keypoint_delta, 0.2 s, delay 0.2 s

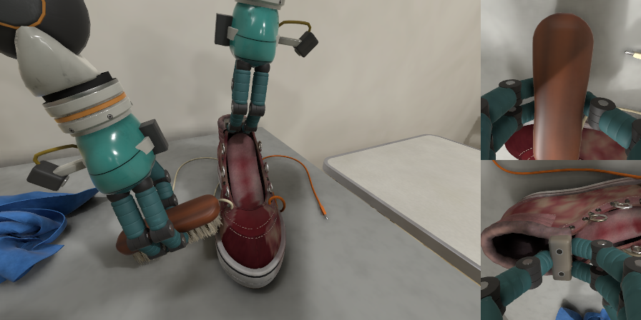R -2 112 318, -15 98 12, 15 15 -98, 12, tips 0 -14 145, 12 15 146, -12 15 146. L -87 208 192, 26 96 5, -22 1 98, 27, tips 0 22 144, 12 -22 146, -12 -22 145. Base. Head -12 30. Camera 1061, 0 50 86, 100 0 0

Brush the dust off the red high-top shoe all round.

R500501500502501489498498511t500531482i500475488m500474487 L491500547516497484506497512t500470486i500526489m500525490 B500500500
